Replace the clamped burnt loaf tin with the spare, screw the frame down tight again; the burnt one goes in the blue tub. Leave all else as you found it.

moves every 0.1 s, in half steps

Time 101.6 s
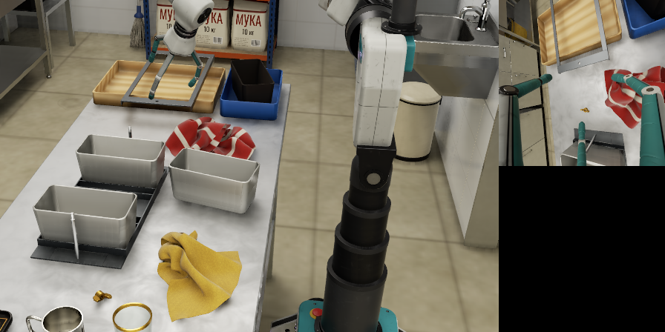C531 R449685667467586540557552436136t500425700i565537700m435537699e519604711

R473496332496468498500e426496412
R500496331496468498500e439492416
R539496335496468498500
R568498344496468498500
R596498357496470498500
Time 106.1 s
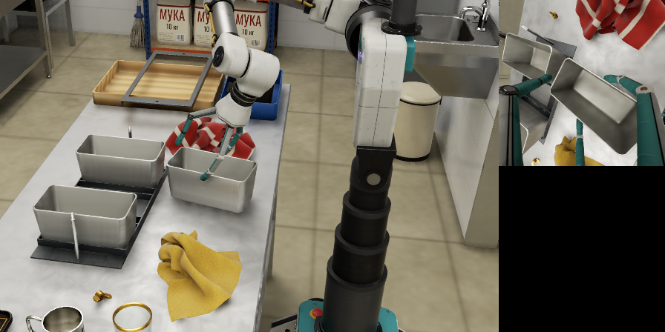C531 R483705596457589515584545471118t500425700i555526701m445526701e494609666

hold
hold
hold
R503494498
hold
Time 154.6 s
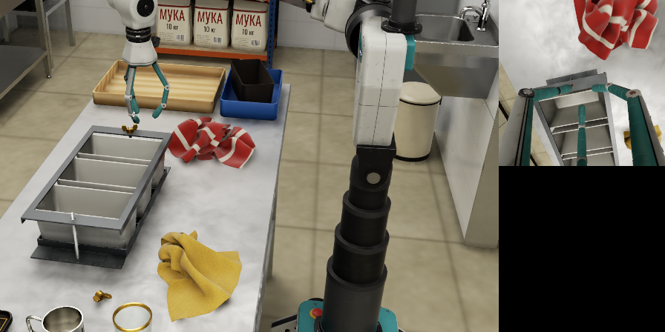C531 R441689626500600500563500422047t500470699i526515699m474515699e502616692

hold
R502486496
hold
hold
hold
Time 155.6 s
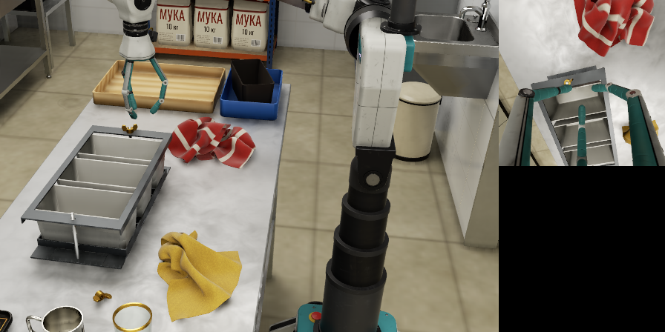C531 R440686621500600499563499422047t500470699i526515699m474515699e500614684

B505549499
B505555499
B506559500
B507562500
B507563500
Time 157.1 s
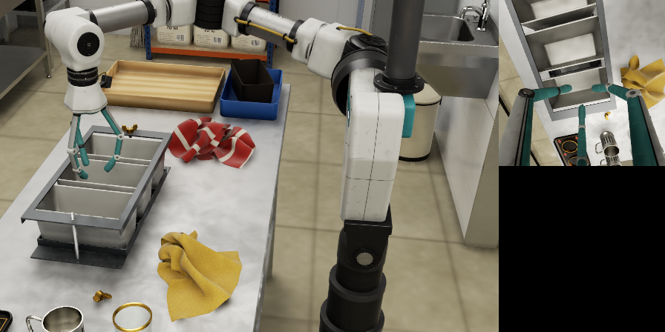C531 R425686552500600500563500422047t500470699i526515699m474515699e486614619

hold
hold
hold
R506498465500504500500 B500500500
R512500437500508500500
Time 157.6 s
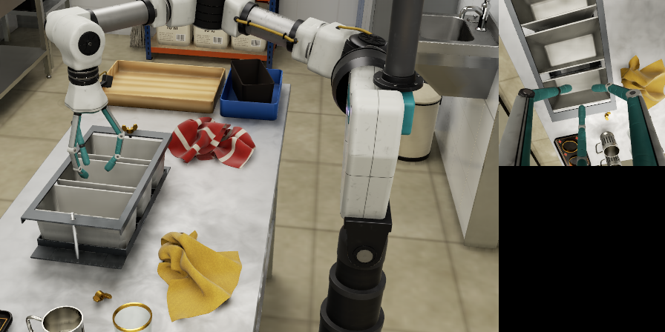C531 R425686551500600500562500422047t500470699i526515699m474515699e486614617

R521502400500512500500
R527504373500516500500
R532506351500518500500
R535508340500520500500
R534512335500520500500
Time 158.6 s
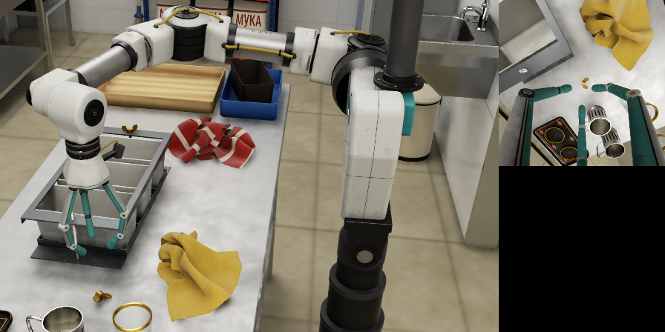C531 R436701501501600501539500408047t500470699i526515699m474515699e474621580

R509614473498516501500
R505588482499512503500
R504554488
hold
hold
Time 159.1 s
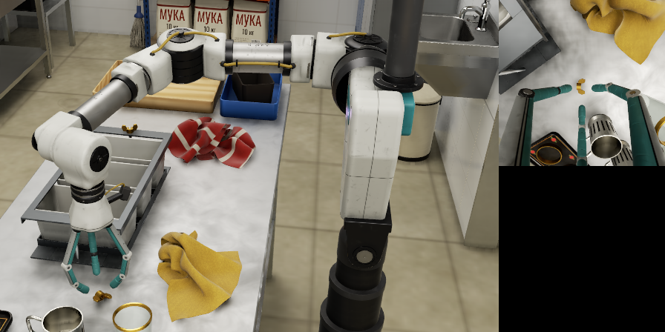C531 R436718497500600500532500405047t500470699i526515699m474515699e473630577

hold
hold
hold
hold
hold
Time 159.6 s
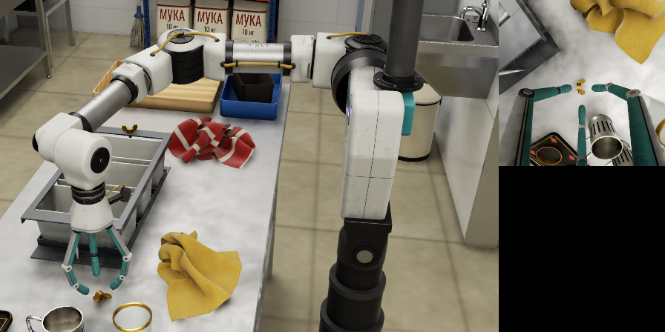C531 R436718497500600500532500405047t500470699i526515699m474515699e473630577

hold
hold
hold
hold
R513504520
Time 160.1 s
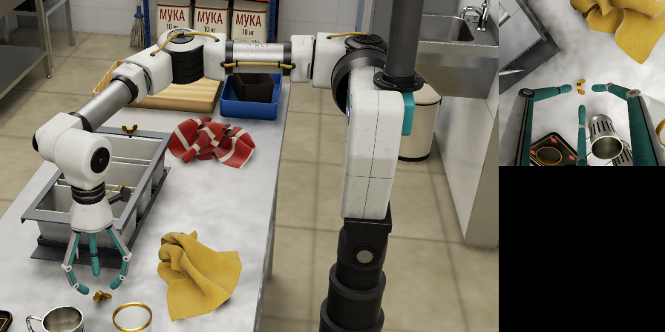C531 R436718497500600500532500405047t500470699i526515699m474515699e473630577

R523510540
R526518548
R523524540
R517520522
R509512511
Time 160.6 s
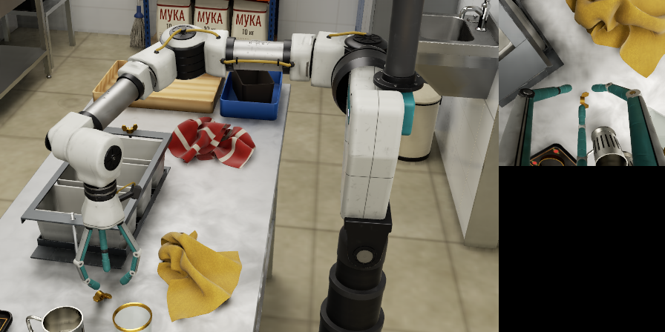C531 R440722504500600500532500405047t500470699i526515699m474515699e474631585

hold
hold
hold
hold
hold
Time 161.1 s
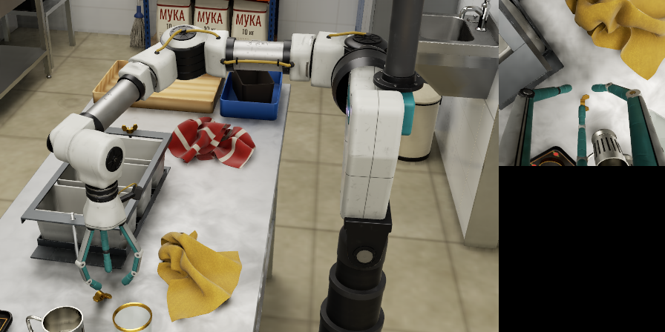C531 R440723505500600500532500405047t500470699i526515699m474515699e474631585

R502500496
R502504496
R502506496
R502508499
R502506499
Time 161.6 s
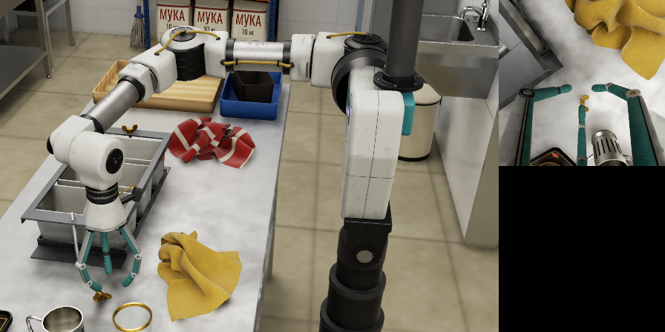C531 R441724505500600500532500405047t500470699i526515699m474515699e474632585

R502506499
R502506499
R502506499
hold
R502498499
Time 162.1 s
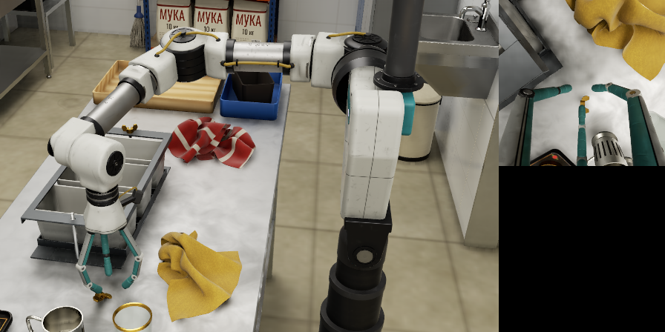C531 R440725505500600500532500405047t500470699i526515699m475515699e474632585

Rm499500501
hold
hold
Rm498500500
hold
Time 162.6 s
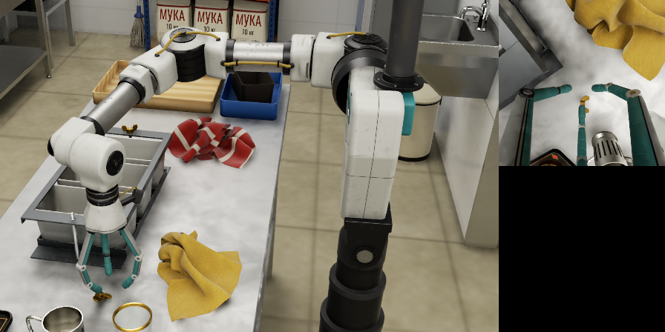C531 R441725505500600500532500405047t500470699i526515699m474515699e474632585

hold
Rm499500501
R502500499
R500502500
R498502501
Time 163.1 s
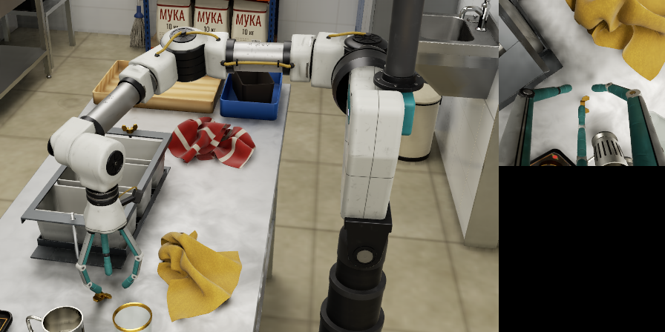C531 R440725505500600500532500405047t500470699i526515699m474515700e474632585

R496502505m499501500
R494500506
R493500507
R493500507
R492500510m498499500
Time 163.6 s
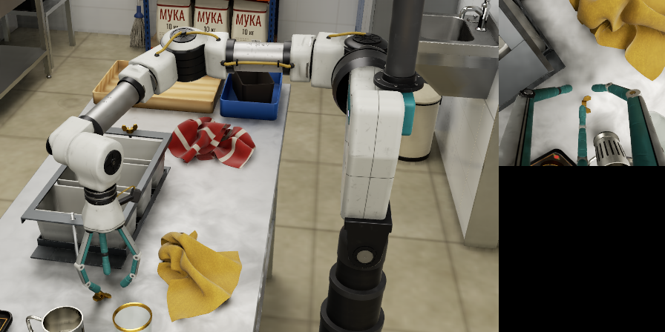C531 R439725506500600500532500405047t500471699i526515699m474516699e474633586

R492502510t500498500m498498501
R490504511
R491506513t500496500m497499501
R491508515
R491508515m497503501
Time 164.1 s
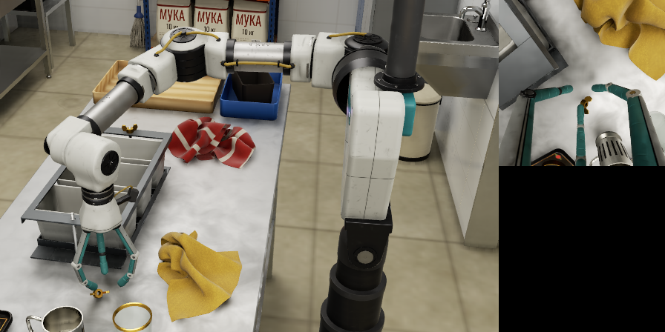C531 R438725506499600501532502405044t500472699i526515699m474511699e474632585

R492502517t500494501m497505502
R492492517m499503501
R492476517t500493500m501501499
R494462516t500493500m502499499
R497462514
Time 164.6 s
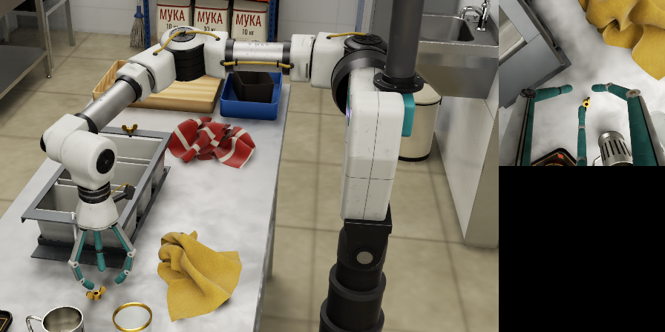C531 R436723508500600502532502405049t500469700i526515699m473515700e474631586

Rm501500500
hold
Rt500497500
hold
hold
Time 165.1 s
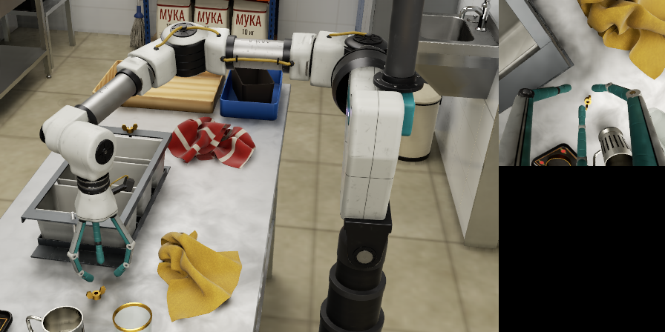C531 R436720509500600501532501405048t500468700i526515699m474515700e474630587

R502496496497492499500t500497500
R500494488497480499500
R499492477497464499500t500498500
R497492466497452499500t500502500
R498492461500446500500t500503500
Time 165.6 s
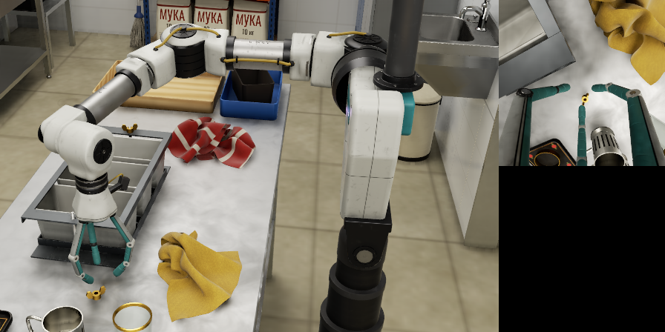C531 R436720506500600500547500412050t500466700i526515699m474516700e474630585

R498492461500446500500t500503500
R500492467500454500500
R498494475500464500500
R499496484500478500500
hold
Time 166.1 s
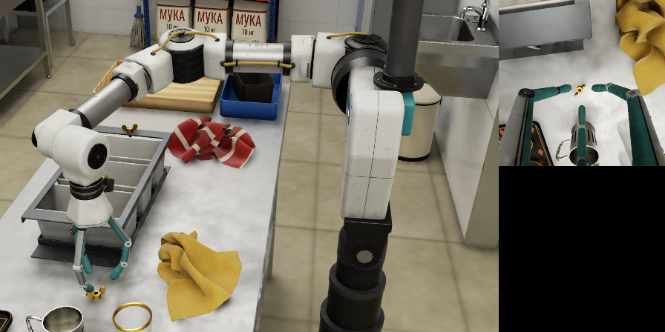C531 R435719500501600500572500430048t500469700i526515699m474516700e473631579

hold
hold
hold
hold
hold
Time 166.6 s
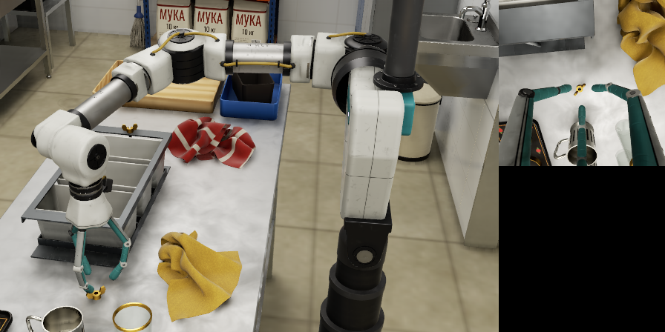C531 R435719500501600500573500431048t500469700i526515699m474516700e473631579

hold
R499504498500510500500
R497514499500522500500
R494528499501530502500
R494540499501532502500
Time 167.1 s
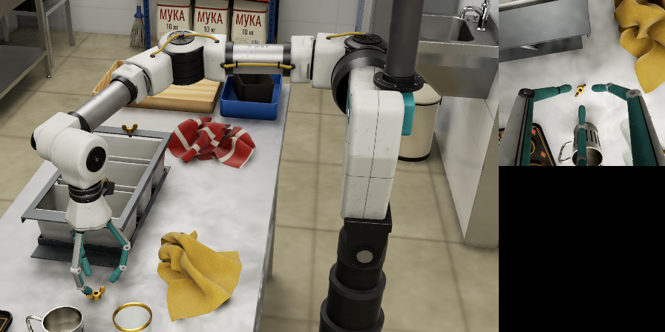C531 R434721500501600500566500425048t500469700i526515699m474516700e473632579

R496546498
R501546497500512500500
R502534499
hold
hold
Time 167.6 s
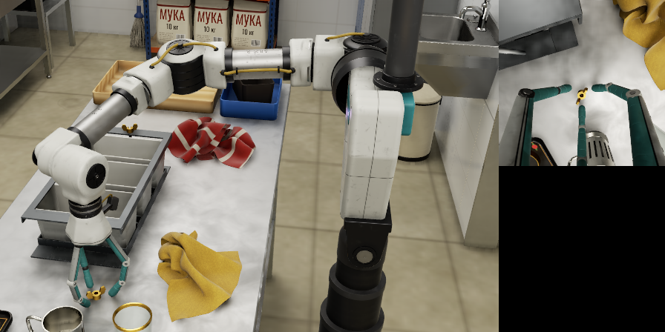C531 R434729500500600500558500419048t500469700i526515699m474516700e473636577

hold
hold
Rt500503500i498499500m502498500
Rt500509500i493496500m507496500
Rt500512500i490494500m510494500
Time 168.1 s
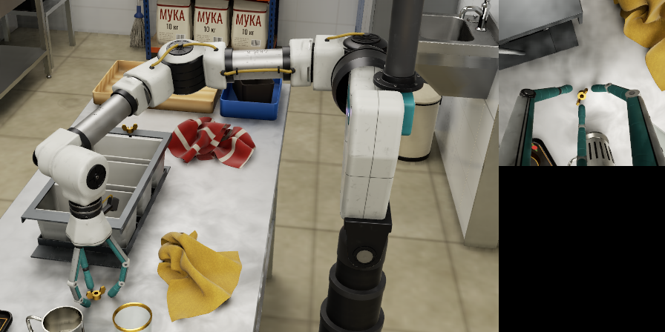C531 R434729500500600500558500419041t500473700i523514699m476514700e473636578

Rt500512500i490494500m510494500
Rt500512500i490494500m511494500
Rt500503499i497498499m503498499
Rt500507497i492495497m509495497
Rt500512495i487492494m514491494
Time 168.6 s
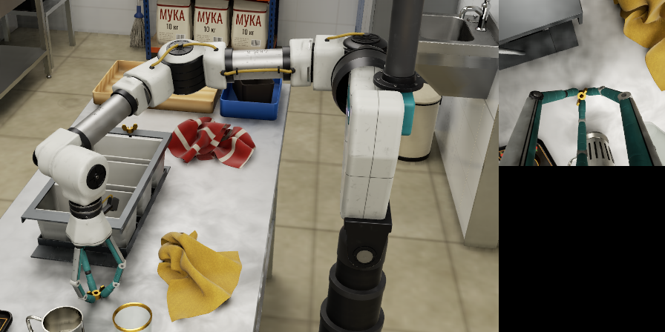C531 R434729500500600500558500419015t500486699i512507698m488508699e473636578

Rt500514495i485491494m516490493
Rm514490494
Rt500510497i490494496m512491495
Rt500507498i493495497m509492496
hold
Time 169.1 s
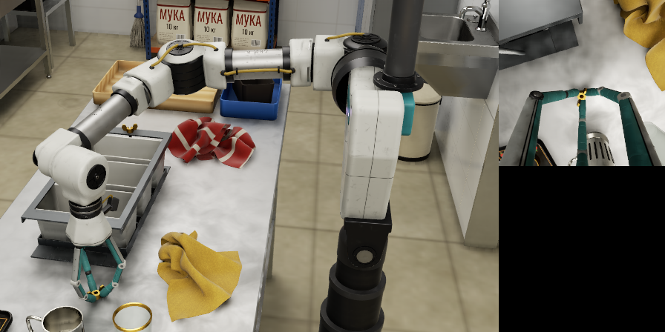C531 R434729500500600500558500419013t500487698i510506698m489508699e473636578

Rt500508498
Rm509492496
hold
hold
hold
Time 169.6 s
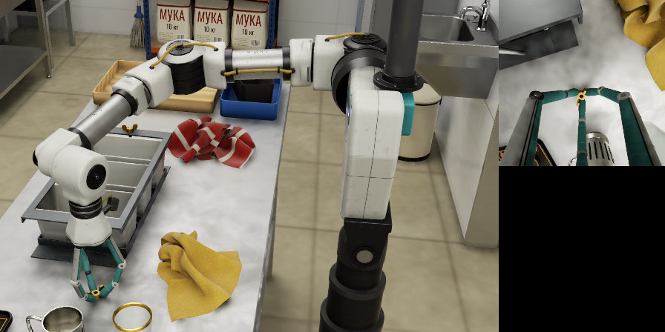C531 R434729500500600500558500419013t500487699i511506698m489507699e473636578

Ri493496498m508491496
hold
hold
R502482496500486500500
R502462496500470500500
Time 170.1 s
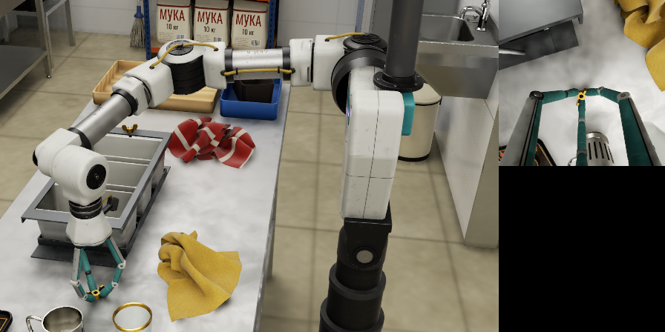C531 R434729500500600500560500420013t500487699i510506698m488507699e473636578

R501434497500450500500
R502416499500434500500
R502402499500422500500
R503396498500416500500
R501392497500412500500
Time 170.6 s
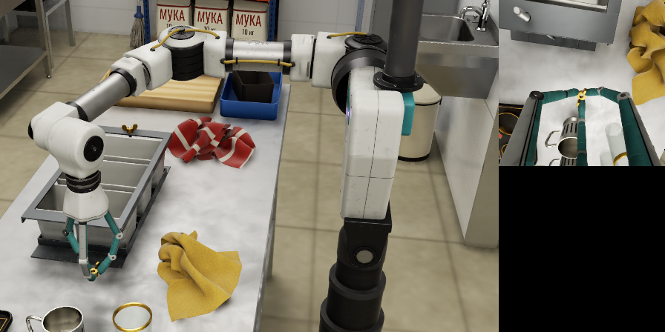C531 R434712500500600500589500454013t500487699i510506698m488506699e473628579

R502394499500412500500
R499400506500412500500
R494412516500412500500t500511496i492494496m510490495
R482432535500410500500i491493496m511489495
R473456553500410500500t500513496i490492496m513488494
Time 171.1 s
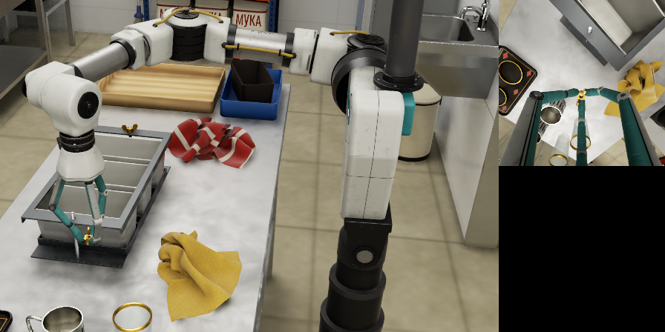C531 R432694503500600500599500515012t500487699i510506698m488506699e474619582

R463474572500410500500i489492496
R456488583500412500500
R453494590501412502500t500513495
R454500591501412502500
R459506584501414502500
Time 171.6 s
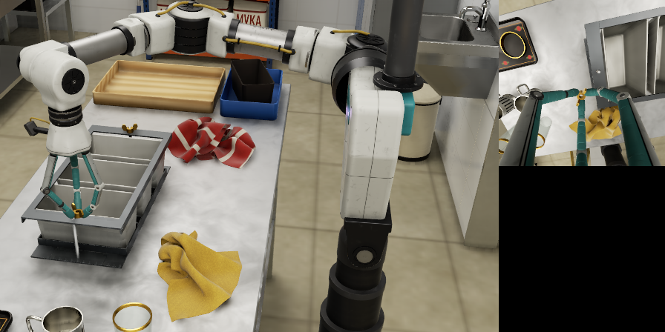C531 R423691519500600500571500570012t500487699i510506698m488506699e476619592

R464516573502420499500
R473526553502434499500
R482530535501450502500
R492522517501468502500
R497510507i490492496m514487494
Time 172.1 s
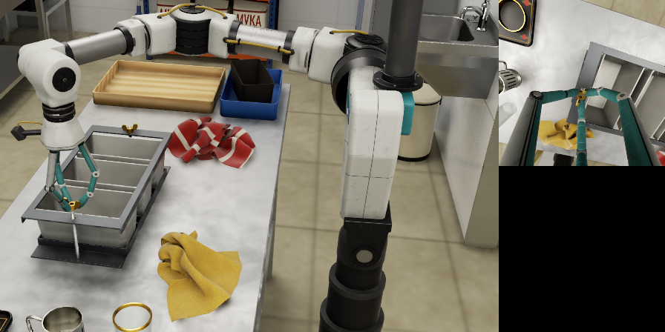C531 R418695530500600500534500594012t500487698i510506698m488506699e477622597

hold
hold
hold
hold
hold
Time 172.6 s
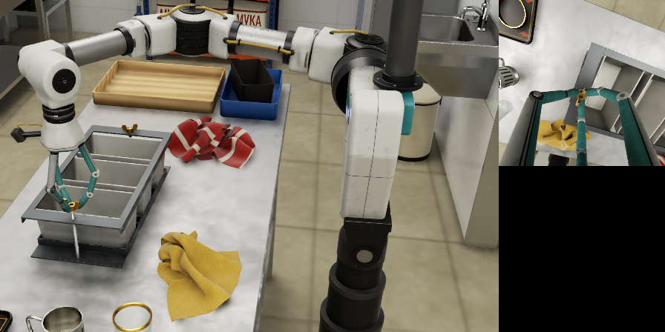C531 R417696531500600500532500595012t500487698i510505698m488506699e477623597

hold
hold
R502500496t499512496i491492496m514487493
R502504496
R502508496
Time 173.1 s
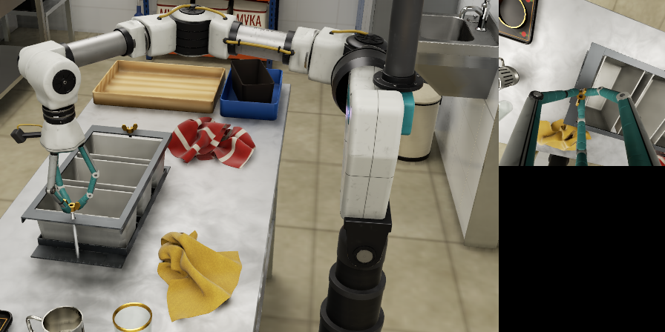C531 R417697531500600500532500595012t500487699i510505698m488506699e477623597

R501510497
R501510497
R501510497
R503512498
R503512498
